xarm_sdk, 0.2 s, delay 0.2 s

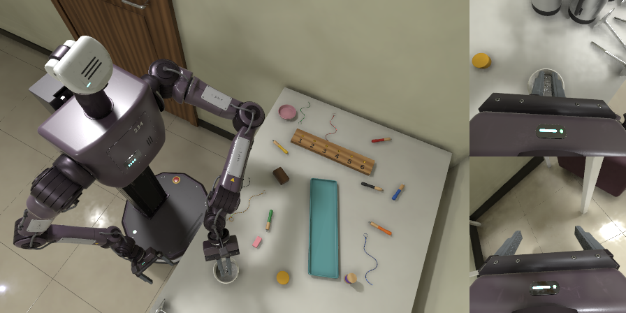R 255 -261 534, 68 -1 -73, -32 -90 -29, 110. L 529 -127 865, 46 -47 -75, -71 -70 0, 14. Base. Camera 652 -212 1954, -27 38 -89, 84 55 -2
right.set_servo_cartesian([254.8, -260.9, 534.0, -158.6, -38.2, -33.0])
right.set_gripper_position(850)
left.set_servo_cartesian([529.5, -127.0, 864.9, 179.8, -41.2, -45.2])
left.set_gripper_position(109)
base.move(0.0, 0.0, 0.0)

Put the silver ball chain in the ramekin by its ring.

right.set_servo_cartesian([254.8, -260.7, 534.1, -158.7, -38.2, -33.0])
left.set_servo_cartesian([529.3, -126.2, 814.3, 179.8, -40.0, -45.1])
left.set_gripper_position(100)
base.move(-0.2, 0.2, 0.0)
